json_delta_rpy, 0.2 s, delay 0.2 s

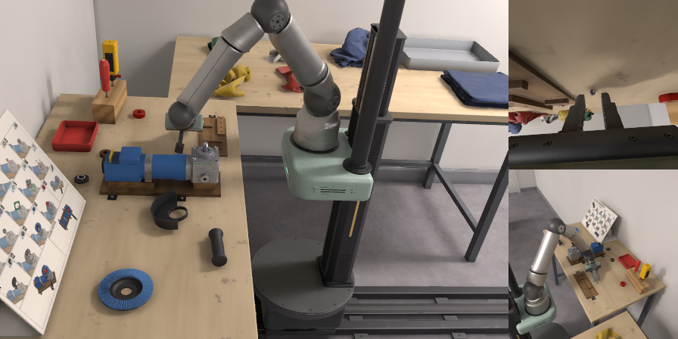R 463 -5 22, -3 -78 -62, 100 -3 0, 23. Camera 419 1464 847, -11 -83 -55, -99 7 8

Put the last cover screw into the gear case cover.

{"arm": {"position": {"x": 0.3, "y": -1.1, "z": -0.6}}}
